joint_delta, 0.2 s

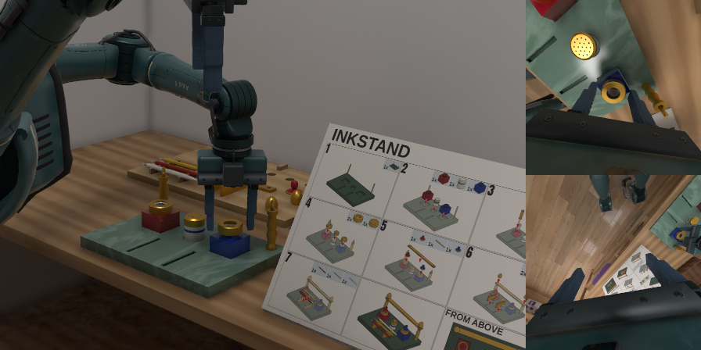R joints 147 33 -105 103 -41 98 -114, 332 -117 401, 0 0 -100, 0 100 0, 110. L joints 81 53 -89 114 -97 87 147, 413 214 72, 0 0 -100, 100 -7 0, 55. Torso joints 376. Base. Camera 213 -1132 613, 17 93 -32, 98 -17 3

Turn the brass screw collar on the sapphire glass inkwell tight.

L499502501502499497500483
